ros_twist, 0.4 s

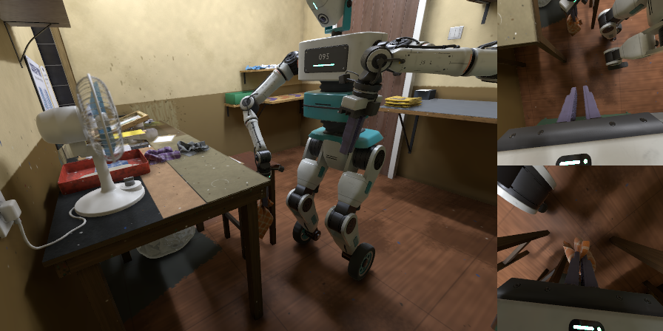R 348 -166 482, 0 0 -100, 82 57 0, 5. L 380 265 883, 1 -20 -98, -100 6 -2, 16. Base. Camera 1049 631 1134, -56 -74 -38, -78 62 -6

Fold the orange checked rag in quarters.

right_twist: {linear: {x: 0.020, y: 0.045, z: 0.000}, angular: {x: 0.00, y: -0.01, z: 0.14}}
right_gripper: {position: 0.004}
left_twist: {linear: {x: -0.005, y: 0.007, z: 0.000}, angular: {x: 0.00, y: 0.00, z: 0.02}}
left_gripper: {position: 0.016}
cmd_vel: {linear: {x: 0.000, y: 0.000}, angular: {z: -0.111}}
